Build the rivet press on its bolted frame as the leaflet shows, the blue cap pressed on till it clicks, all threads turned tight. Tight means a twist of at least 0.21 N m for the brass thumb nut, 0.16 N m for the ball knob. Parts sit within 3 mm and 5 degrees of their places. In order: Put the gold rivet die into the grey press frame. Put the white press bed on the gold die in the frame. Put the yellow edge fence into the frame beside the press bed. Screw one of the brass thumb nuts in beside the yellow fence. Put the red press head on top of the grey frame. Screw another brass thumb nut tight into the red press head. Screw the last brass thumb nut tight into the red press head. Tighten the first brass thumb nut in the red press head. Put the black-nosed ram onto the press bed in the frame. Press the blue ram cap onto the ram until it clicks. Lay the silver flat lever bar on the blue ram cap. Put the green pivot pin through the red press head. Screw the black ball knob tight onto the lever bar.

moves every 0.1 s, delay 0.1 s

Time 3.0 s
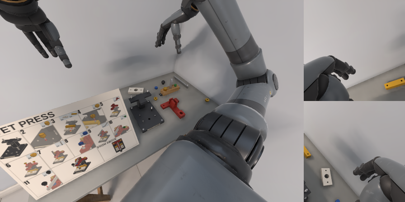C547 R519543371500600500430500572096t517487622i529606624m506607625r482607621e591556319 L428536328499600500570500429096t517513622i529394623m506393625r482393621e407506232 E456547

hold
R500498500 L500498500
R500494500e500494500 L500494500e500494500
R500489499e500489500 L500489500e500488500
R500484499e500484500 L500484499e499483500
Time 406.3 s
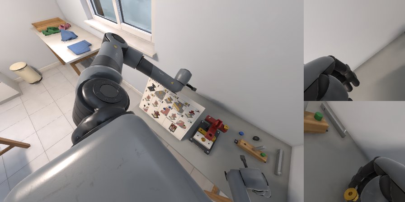C556 R631681234501600495596498471018t516530623i525567625m506561623r486543556e569613164 L549641375482598509450499414034t516479624i526428625m506427625r487460567e462555350 E550555

R499501497516498495500
R499502497517498495500
R499502497517498494500t503520493i499485495
R499502497517498494500t503519494m500494497
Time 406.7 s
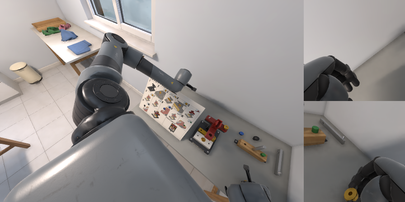C556 R630682234509598520596497473018t517530623i525567625m506562624r486543556e564610154 L549641376482598509450499414034t516479624i526428625m506427625r487460567e462555350 E550555

R499502497517498495500t503518494
R500503497517498495500m500495498
R499504497515498495500t504520493e483500493
R499505498510499497500e489501497
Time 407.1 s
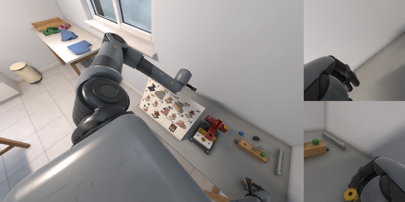C556 R630682234515589544597496475018t516530623i525567625m506561623r486543556e556609148 L549641375482598509450499414034t516479624i526428625m506427625r487460567e462555350 E550555

R499505499505500499500t504522492i499485495m500494497
R500504500
hold
hold
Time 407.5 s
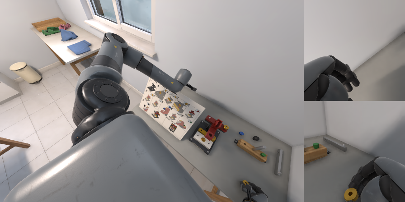C556 R630684233517584552597496475018t516530623i525567625m506561623r486543556e553609148 L549641375482598509449499414034t516479624i526428625m506427625r487460567e462555350 E550555

Rt504523492i499484495m500493498
Ri499483495
R500501500
R500502500m500493497
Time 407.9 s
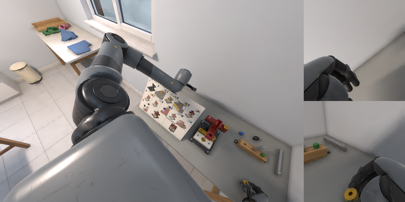C556 R630684234517584552597496475018t516530623i525567625m506562624r486543556e553609148 L549641375482598509450499414034t516479624i526428625m506427625r487460567e462555350 E550555

R500503500t504522493i499484495
R500502500t504521493m500494497
hold
Rt504520493i499485495m500495498
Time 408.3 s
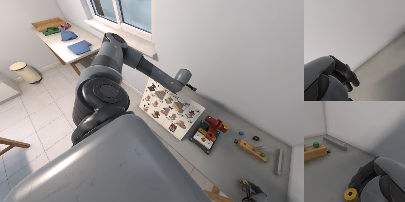C556 R630685234517584552597496475018t516530623i525567625m506561623r486543556e553610148 L549641376482598509450499414034t516479624i526428625m506427625r487460567e463555350 E550555

hold
hold
Rt502510497i499492498m500497499
R499500500t499500500i500501500m500500501
Rt500499500m500501500
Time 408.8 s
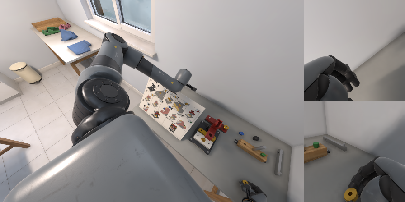C556 R630685234517584552597496475019t516529623i525567625m506561623r486543556e553610148 L549641375482598509450499414034t516479624i526428625m506427625r487460567e462555350 E550555

R500500499t500499500i500502500m500502500
hold
Rm500501500
Rt500497500i500503500m500504500
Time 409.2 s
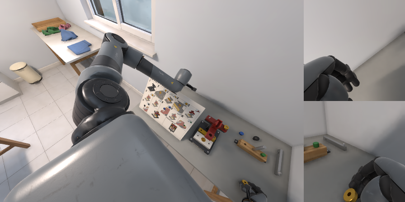C556 R630685233517584552597496475022t516527623i526569625m506563623r486543556e553610148 L549641375482598509450499414034t516479624i526428625m506427625r487460567e462555350 E550555

Rm500505500
Ri500502500
Rt500498500m500503500r500500501
Rt501496500i500502500m500505501r500499505
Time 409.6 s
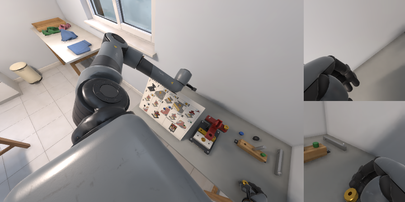C556 R630685233517584552597496475029t516525623i526572625m506568623r486543556e553610148 L549641375482598509450499414034t516479624i526428625m506427625r487460567e462555350 E550555

hold
Ri500501500m500504501r500499505
Rt500497501i500502500m500505501r500499505
R500499500t500496501i500503500m500507501r500499505
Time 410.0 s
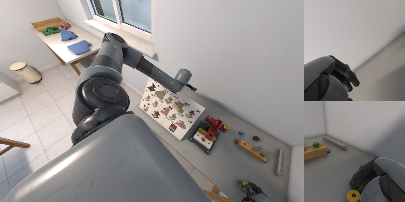C556 R630685233517584552597496475035t517521623i526573625m506572624r487542561e553610148 L549641375482598509450499414034t516479624i526428625m506427625r487460567e462555350 E550555

R500498500i500502500r500499504
R500496500t500497500i500502500
R500495500m500501500
R500496500m500499500
